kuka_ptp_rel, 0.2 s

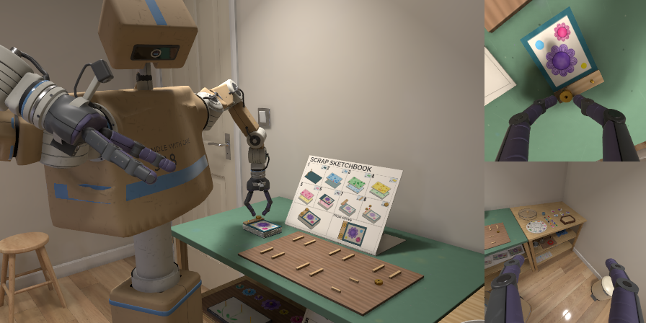R joints 74 124 -38 139 -44 22 -161, 318 -411 482, 80 28 -53, 40 -91 14, 126, tips 0 -74 146, 0 74 147. L joints 49 108 -110 94 -30 8 111, 51 646 57, 0 0 -100, -84 -54 0, 25, tips 0 21 146, 0 -21 147. Torso joints 582. Base. Camera 629 -859 597, -39 90 -20, 92 39 -3

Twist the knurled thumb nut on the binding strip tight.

L: PTP_REL {A1 3.25, A2 0.58, A3 -1.55, A4 0.07, A5 -1.74, A6 -0.35, A7 22.09}
L: GRIP(25.0)
